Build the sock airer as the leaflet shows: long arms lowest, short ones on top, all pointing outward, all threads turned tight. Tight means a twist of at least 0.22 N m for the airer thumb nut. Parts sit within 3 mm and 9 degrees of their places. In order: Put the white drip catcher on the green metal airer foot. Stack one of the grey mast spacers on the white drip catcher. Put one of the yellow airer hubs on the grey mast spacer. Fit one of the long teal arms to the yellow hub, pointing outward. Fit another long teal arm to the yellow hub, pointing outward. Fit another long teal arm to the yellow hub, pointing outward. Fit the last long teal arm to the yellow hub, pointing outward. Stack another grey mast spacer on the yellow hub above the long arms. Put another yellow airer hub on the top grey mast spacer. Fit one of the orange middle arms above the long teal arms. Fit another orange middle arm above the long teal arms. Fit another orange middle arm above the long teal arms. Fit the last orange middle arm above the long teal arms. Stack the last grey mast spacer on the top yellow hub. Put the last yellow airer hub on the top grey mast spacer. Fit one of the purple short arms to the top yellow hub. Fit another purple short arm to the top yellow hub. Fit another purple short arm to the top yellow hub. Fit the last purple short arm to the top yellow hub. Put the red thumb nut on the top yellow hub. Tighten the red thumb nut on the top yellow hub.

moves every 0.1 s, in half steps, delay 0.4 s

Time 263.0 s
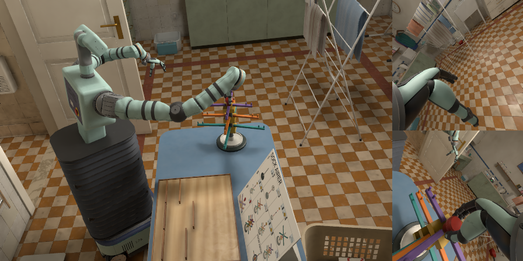C538 R518748624500600500482500598030t512516605i520558605m505558605e461731583 L418777760500600500415500448081t513510603i518411604m503410605e330749776

R498494499500600500500
R497494500501602498500
R496494499501600498500e481484463
R496494499501600498500t502511498
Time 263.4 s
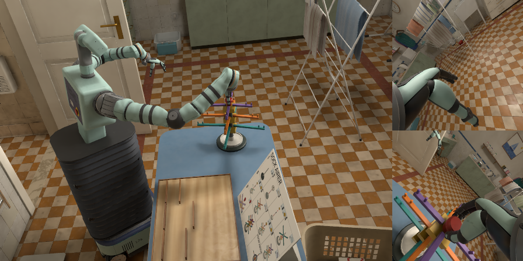C538 R519748624500600499527501596030t512516605i521558605m506558605e456735571 L418777760500600500415500448081t513510603i518411604m503410605e330749776

R496494502500602500500
R496494502500602500500m500494498
R496494502501602498500i499495499
R496494502500602500500t503511498
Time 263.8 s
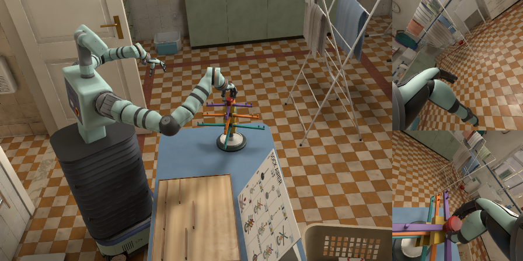C538 R519748624500600500591500542030t511516605i520558605m505559605e452731562 L418777760500600500415500448081t513510603i518411604m503410605e330749776

R496494502498602499500i499494499m500493498
R495496503497602500500t503511498
R496496505497602500500t503512498m499492498e525444583
R495496506497600500500t503511498e515416588
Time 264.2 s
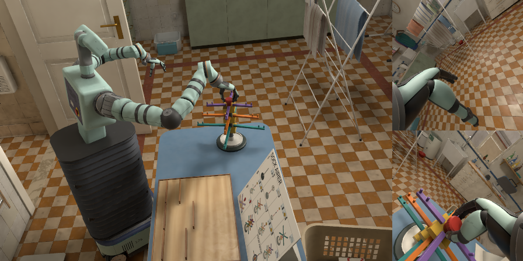C538 R519748623499600501597501476030t512517604i520559605m506559605e455725569 L418777760500600500415500448081t513510603i518411604m503410605e330749776

R495496506499586502500i499493498e501400587 Le501504498
R495496506499566502500e491404586
R495496503500556500500e487418588
R497494503498552499500t501508499e483440592
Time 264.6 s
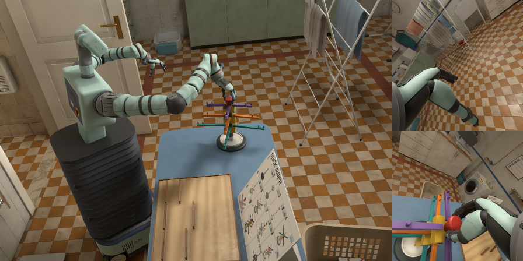C538 R519748624500600500547500412029t512518604i521560606m505560606e460713585 L418777760500600500415500448081t513510603i518411604m503410605e330749776

R499492502500538497500t500503500i499496500m500496499
R497492503501518498500t499500500i500501500m500501500e495490535
R497494503500496500500t500499500m500501500e498494514
R497494503500480500500t500498500i500502500m500502500
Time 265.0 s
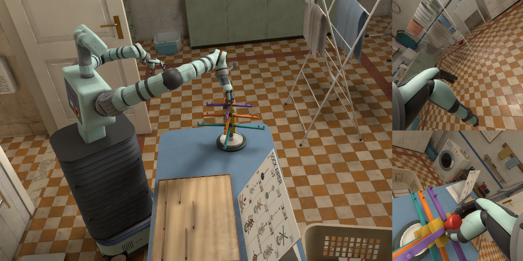C538 R519749623499600499511499401029t514518604i521560605m505560606e457695602 L418777760500600500415500448081t513510603i518411604m503410605e330749776

R497494500500450500500t500497500i500502500m500502500
R498496499500418500500t500496500i500503500m500503500
R497496497500402500500i500503500
R497494497503398500500
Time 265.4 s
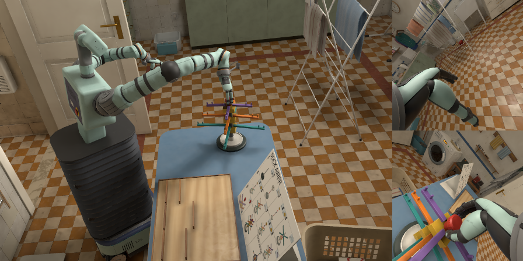C538 R519748624500600500510500400033t513517604i521563606m505563606e456692604 L418777760500600500415500448081t513510603i518411604m503410605e330749776

R497494497503398500500
R497496497501398498500i499500500m500500499
R498498499500398500500m501500499
R500498497502398501500
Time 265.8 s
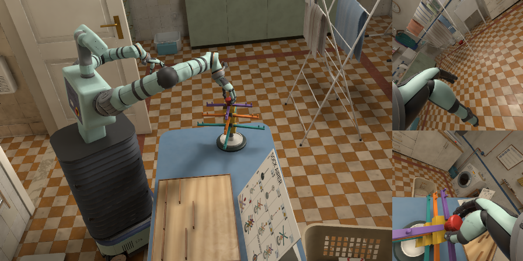C538 R519748624500600500571500429040t513514604i521566606m505566606e453693584 L417777761500600500415500448081t513510603i518411604m503410605e330749776

R500496497502398501500e475518448
R498496496503398500500t499500500
R500496497503400500500
R500498497502400501500
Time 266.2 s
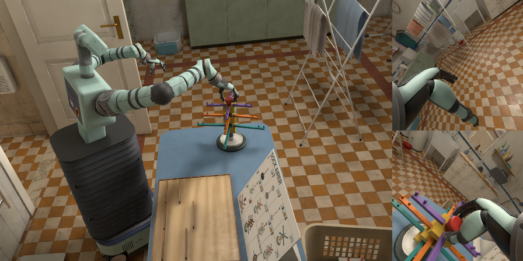C538 R519748624500600499600500499040t513513604i520566606m505566605e448699566 L418777760500600500415500448081t513510603i518411604m503410605e330749776

R500498497502400501500
R500498500502398501500
R500496500502398501500
R499494502503398503500e557548576
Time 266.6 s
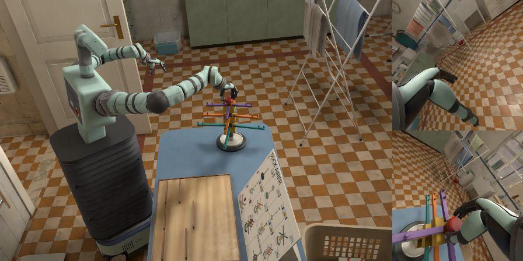C538 R518748624500600499572501569040t513513604i520566606m506566605e446703561 L418777760500600500415500448081t513510603i518411604m503410605e330749776

R497494503502404501500
R497498500502412501500
R496502499500430503500t500504500i500495500m500496500
R493510499497464503500t500505500i500494500m500495500
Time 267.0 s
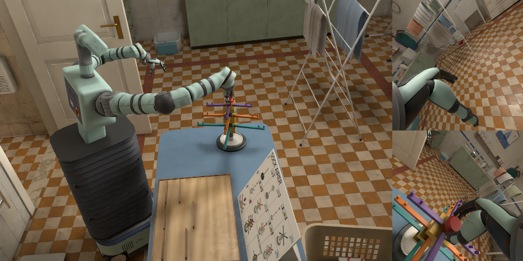C538 R519747624501600500504500600040t512513604i520566606m506566605e454710571 L418777760500600500415500448081t513510603i518411604m503410605e330749776

Ri500494500m500495500
R493500499499498502500t500501500i500496500m500495500
Rt501509499i499495499m500497499
R494498501t503521494i499489497m499492497
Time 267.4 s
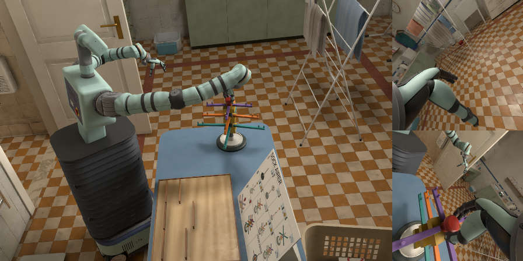C538 R519748624500600501457499590035t512516604i520563606m506563605e462718591 L418777761500600500415500448081t513510603i518411604m503410605e330749776

R494498501500504500500t504530490i498485495m499489495
R494498501500514500500t503526491i499487496m499491496e496518476
R494498501500534500500t503526492i498486496m500491497
R494496501500568500500t504523493i498487497m500492498e481538411
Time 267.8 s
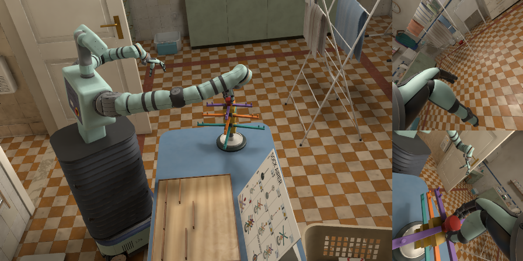C538 R519748624500600500456500590030t512517604i520560606m505559605e462718593 L418777760500600500415500448081t513510603i518411604m503410605e330749776

R494496501500592500500t504521495i498489498m500493499
R494496501501600498500t505518496i499491498m500495499
R494496501501602498500t505515497i499492498m501496499
R495496503503602500500t505511498i499494499m501498500
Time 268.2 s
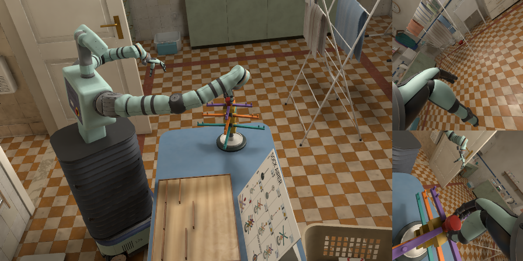C538 R519748624499600499483501599028t510518604i520559605m505558604e460723580 L418777760500600500415500448081t513510603i518411604m503410605e330749776

R495498503503602500500t505509499i499495499m500499500
R493498505501600498500t506508499i499496499m500499500
R493498505501600498500
R496498505501602498500t506509498i499495499
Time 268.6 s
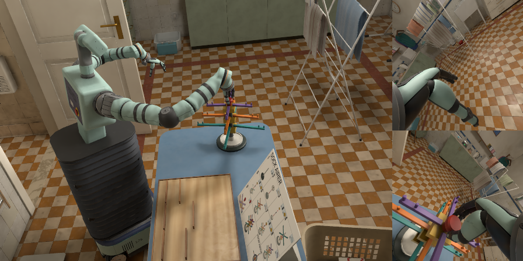C538 R519748623500600499556501583029t510517604i521559605m505558605e451722561 L418777760500600500415500448081t513510603i518411604m503410605e330749776

R496498505500602500500t506511498i499494499m500497499
R495498506500602500500t506514497i499492498m500495498
R498498506500602500500t506517496i498490498m500493498
R498498506498602499500t506517496
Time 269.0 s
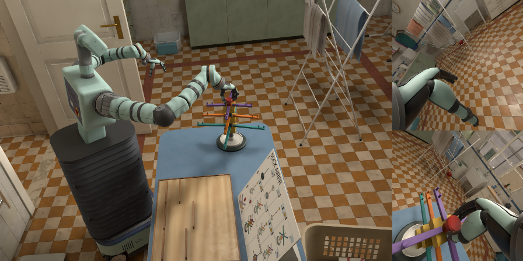C538 R519748623500600500598500521030t510517604i520560605m505560605e450717561 L418777760500600500415500448081t513510603i518411604m503410605e330749776

R498496506498602499500t506518496e530470585
R498498506497602500500
R498498506497596500500t506517496e513442597 Le500502500
R499500507499580502500t506516496e499424598
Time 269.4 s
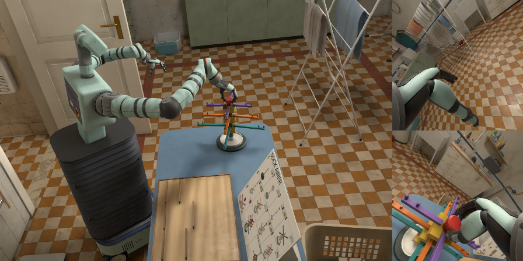C538 R519748623500600501585501448029t511518604i520560605m505559605e456715574 L418777760500600500415500448081t513510603i518411604m503410605e330749776

R498500506499568502500t506514497e488422602
R500498503498560499500t504510498i499491498m500494498e484440601
R503496503500538497500t500503500i500496500m500498500
R502496501500516497500t498499500i500499500m500501500
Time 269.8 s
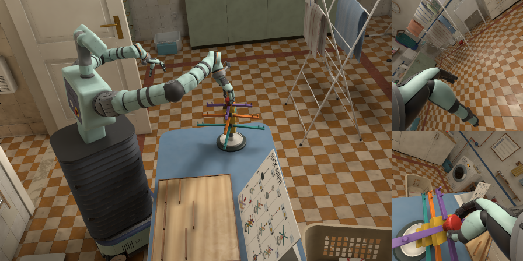C538 R518748623499600500526500404029t512520604i520561606m505560605e459702592 L417777760500600500415500448081t513510603i518411604m503410605e330749776

Rt499498500i500501500m500501500
Rt500498500i500501500m500501500
Rt500497500i500502500m500502500
Rt501496500i499503500m500503500
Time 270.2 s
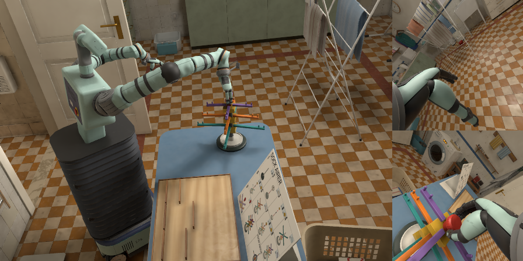C538 R518748624500600499503499400031t511519604i520563606m504562605e457694606 L418777761500600500415500448081t513510603i518411604m503410605e330750776

Ri499503500
R497496500500492500500m500502500
R497496497500480500500i500501500m501500500e496492489
R497498497502450501500i501500500
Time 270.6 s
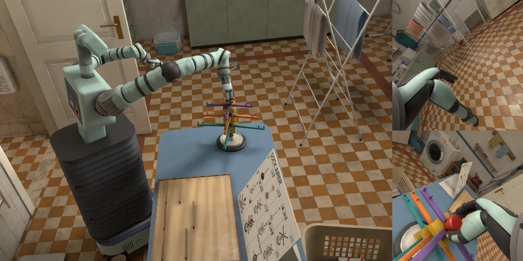C538 R519748624500600499503499400037t511515604i520565606m504565605e456694606 L418777761500600500415500448081t513510603i518411604m503410605e330749776

R497498497502418501500
R497496497501402498500t501499500i501499499
R498496496501398498500
R500496497500398500500
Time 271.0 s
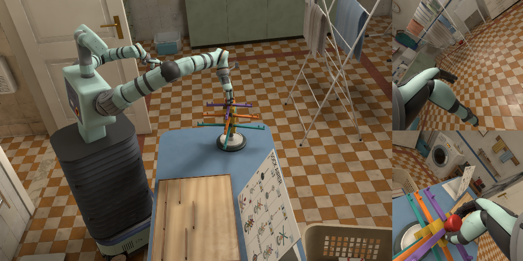C538 R519748624499600499530500405040t512514604i520567606m505566605e455692601 L418777761500600500415500448081t513510603i518411604m503410605e330749776

R498498499502398501500
R498498499503400500500
R497496497503400500500
R497496497502398501500
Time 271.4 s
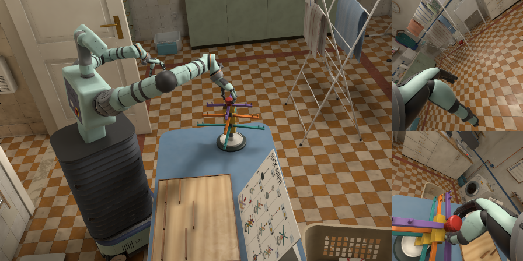C538 R519748624500600499583499445040t512513604i520566605m505565605e452694579 L417777760500600500415500448081t513510603i518411604m503410605e330749776

R497498497502398501500
R500498497503398500500
R500498497503398500500
R501498498502400501500e519518518
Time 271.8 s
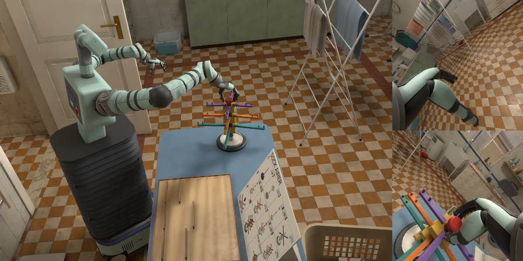C538 R518748624500600499598501518040t512513604i520566605m505565605e447700563 L418777760500600500415500448081t513510603i518411604m503410605e330749776

R500498500503400503500
R499496502503398503500
R499496502502398501500e555548575
R497494503502404501500
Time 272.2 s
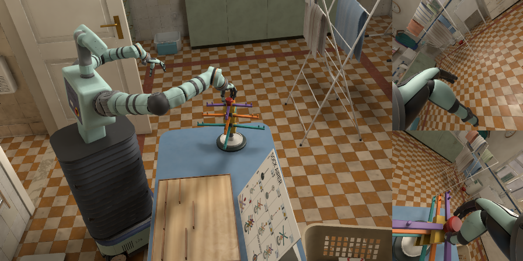C538 R519748624500600498558501581040t512513604i520566605m505565605e447704562 L418777760500600500415500448081t513510603i518411604m503410605e330750776

R497496500502414501500
R496504499500432503500
R493510499497464503500
hold
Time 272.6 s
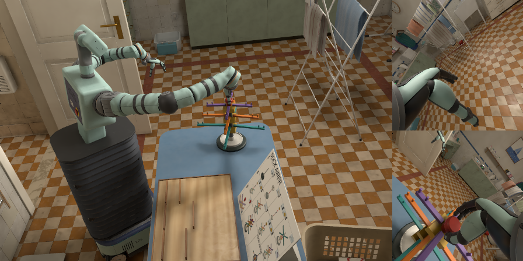C538 R519747624501600500486500599040t512513604i520566605m505565605e457713576 L418777760500600500415500448081t513510603i518411604m503410605e330750776

hold
Rt500504500i500496500m500496500
Rt500505500i500495500m500495500
Rm500495500
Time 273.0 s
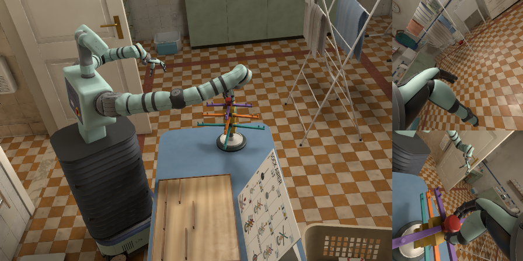C538 R519748624500600501456500590040t512513604i520566605m505565605e462719591 L418777760500600500415500448081t513510603i518411604m503410605e330749776

Rt500499500i500496500m500496500
Rt500505499i499499500m500498499
Rt501514497i499495499m500495498
R496498499500504500500t502522495i499492498m500492497
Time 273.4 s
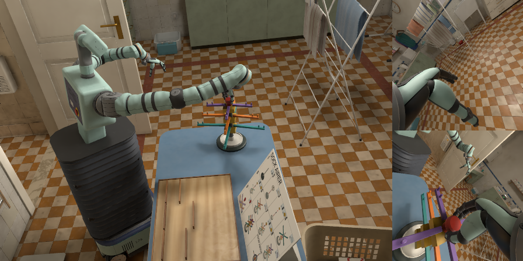C538 R519748624500600500456500590033t513516604i520562605m505561605e462719591 L418777760500600500415500448081t513510603i518411604m503410605e330750776

R494498501500514500500t502522494i499491498m500492497e498516483
R494498501500534500500t502523494i499489498m499490497
R494496501500566500500t503525493i499489498m499489497e478538414
R494496501500592500500t504527492i498488497m499488496
R497496500501600498500t505526492m500489496
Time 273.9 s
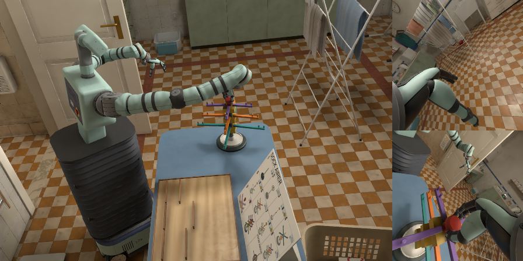C538 R519748624500600500460500592029t512518604i520560605m505559604e462720589 L418777760500600500415500448081t513510603i518411604m503410605e330749776

R496496502501600498500t506523494i498491498m500491497
R496496502501602498500t505518495i499493498m500493498
R495496503503602500500t505516497i499494499m500495499
R495496503503600500500t504514497i500495499m500496499
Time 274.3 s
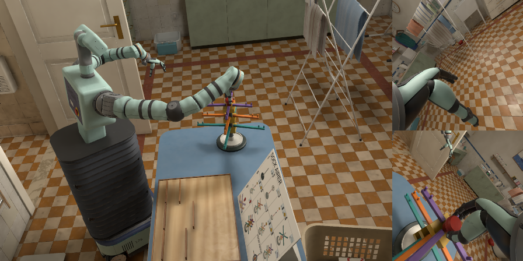C538 R519748623499600499511501599028t510518604i520559605m505558605e455725568 L418777760500600500415500448081t513510603i518411604m503410605e330749776

R495498503501602498500t504512498i500496499
R496498505501602498500t504511498m501496499
R496496505501602498500
R496498505500602500500t505513497i499494499m500495498
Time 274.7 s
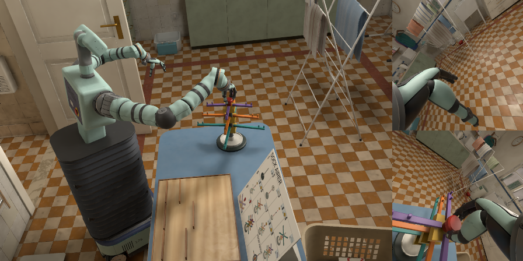C538 R519748623499600499577501564029t511518604i520560605m504559605e449719559 L418777760500600500415500448081t513510603i518411604m503410605e330749776

R498498506498602499500t505515497i499493499m500493498
R498498506497602500500t505516497
R498498506497602500500t505518496i499492499m500492498e532468589
R498498506497602500500t505517496i499491498
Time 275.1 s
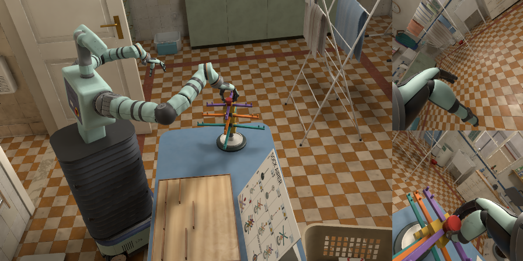C538 R519748623499600501600501493030t511518604i520560605m505560605e453716566 L418777760500600500415500448081t513510603i518411604m503410605e330749776

R498498506497594500500t506515496i499491498e511442596 Le503500500
R499500507497578500500t505514497i499492498m500492498e500428597
R499500504497568500500t506512497e486422601
R499498502498560499500t504509498i499493499m500494498e484438601
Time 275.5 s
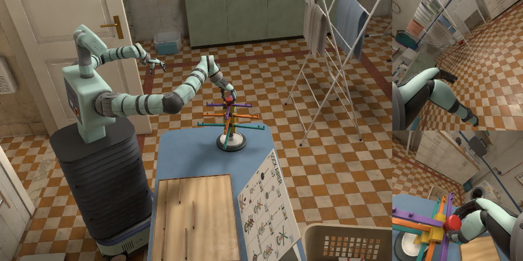C538 R518748623500600501567501425029t511519604i520561605m505560605e459710583 L417777760500600500415500448081t513510603i518411604m503410605e330750776

R502494501500540497500t500503500i499497500m500498500
Rt498499500i500499500m500501500e496490533
R500496500501494498500t499498500i500501500m500501500
R500498500501476498500t500498500m500501500
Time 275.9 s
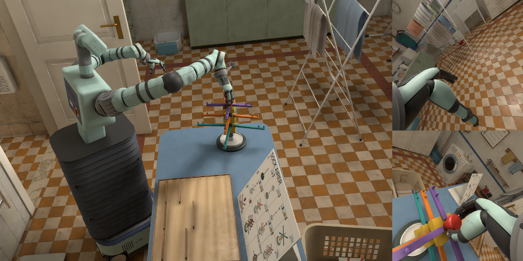C538 R518749624499600499515500401029t513520604i521562605m505560605e457695603 L417777760500600500415500448081t513510603i518411604m503410605e330750776

R498498499500442500500t500497500i500502500m500502500
R498496499500412500500t500496500i500503500m500503500
R498494499500400500500m500503499
R497496497501400498500i500501500
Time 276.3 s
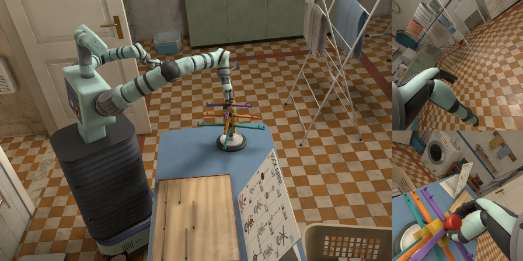C538 R519748624500600500508500400033t511518604i521564606m504563606e456692604 L418777760500600500415500448081t513510603i518411604m503410605e330750776

R497496497503400500500t501498500m501500500
R497496497502398501500
R497498497500398500500
R500498497503400500500e473522436
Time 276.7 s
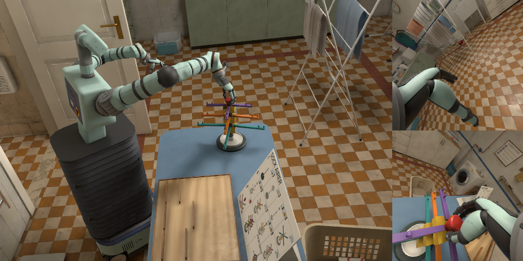C538 R519748624500600499567499426039t511515604i521566606m504566605e453693583 L418777761500600500415500448081t513510603i518411604m503410605e330749776

R500498497502398501500i499499500
R497498497502398501500
R498498496503400500500
R500496497503400500500t501500501
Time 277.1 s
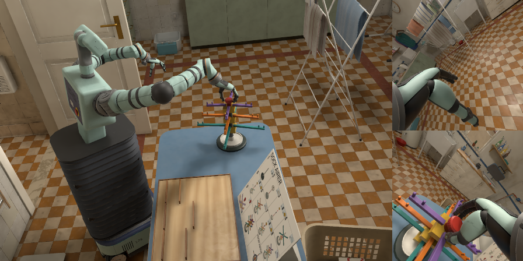C538 R519748624500600499600500503040t512513604i521566606m505566606e447699565 L418777760500600500415500448081t513510603i518411604m503410605e330750776

R501498498502400501500
R500498500503398503500
R499496502503398503500
R497496503502400501500e557552581 Le504502498
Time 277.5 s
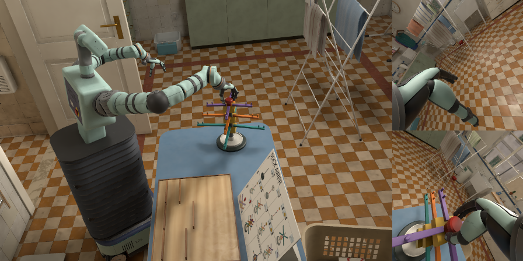C538 R518748624501600499576500565040t512513604i520565606m505566606e446703560 L418777760500600500415500448081t513510603i518411604m503410605e330750776

R497494503502406501500
R498498499500414503500
R496506499499436502500
R492512501497470503500t500504500i500497500m500497500
